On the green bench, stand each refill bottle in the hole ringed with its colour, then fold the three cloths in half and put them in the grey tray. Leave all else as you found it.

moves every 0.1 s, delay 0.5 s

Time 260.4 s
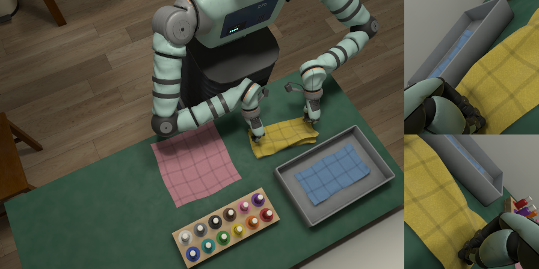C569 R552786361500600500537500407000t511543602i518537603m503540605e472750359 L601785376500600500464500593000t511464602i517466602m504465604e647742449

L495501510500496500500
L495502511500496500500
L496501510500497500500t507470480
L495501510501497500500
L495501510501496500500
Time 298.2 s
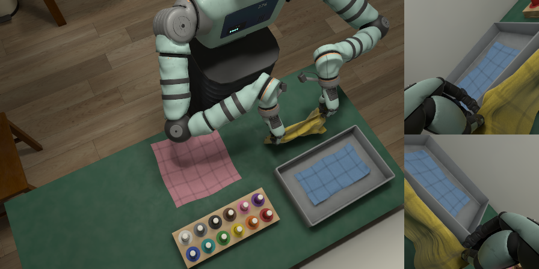C569 R562759351499600501545501411000t513540602i519547605m504548604e484740350 L607759373500600500455500589000t516462602i519451604m504461606e651734442

L501495501
hold
hold
hold
hold
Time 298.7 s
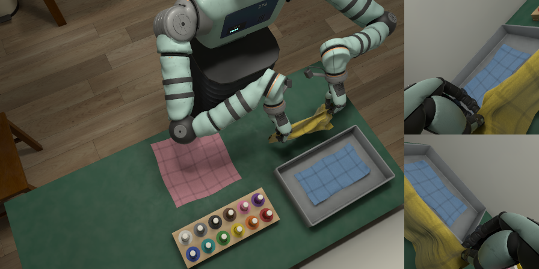C569 R565751350499600501548501412000t513540602i519547605m504548604e488735347 L609751373500600500452500588000t516462602i519451604m504461606e653728440

hold
hold
hold
hold
hold
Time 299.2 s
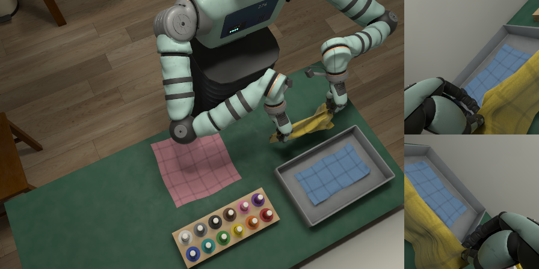C569 R565751350499600501548501413000t513540602i519547605m504548604e489735347 L609751373500600500452500588000t516462602i519451604m504461606e654727440

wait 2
R502501502 L503502502
R507505503 L508506503
R513509504499501499500 L513509505
R517511504 L517511505
R517510500 L517511501
R515508496 L516509496
R512505491500500499500 L514505492
R511503488 L511503489
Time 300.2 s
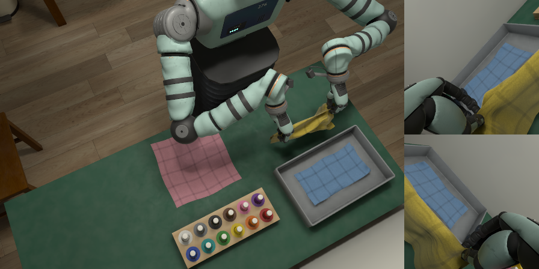C569 R567752350499600501548501413000t513540602i519547605m504548604e490735347 L611752374500600500452500588000t516462602i519451604m504461606e654728443

R510501487 L510502487
R509500486 L510501487
R509500486 L510500486
R508500485 L509499485
R507499484 L508499485
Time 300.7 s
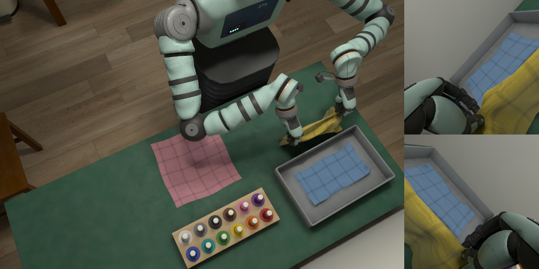C569 R576758349500600500548500412000t513540602i519547605m504548604e496738350 L620758373500600500452499588000t516462602i519451604m504461606e655730450

R507499484 L508499485
R507500485 L508499485
R507501485 L508500485
R507502485 L508501485
R507502485 L507503486
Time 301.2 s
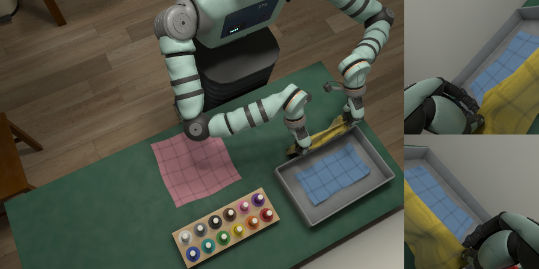C569 R582759341500600500548500412000t513540602i519547605m504548604e499736349 L626759365500600501452499588000t516462602i519451604m504461606e654730447

R506504486 L507504487
R505505487 L506504488
R505505488 L506505488
R505505488 L506506488
R505506489 L506506489
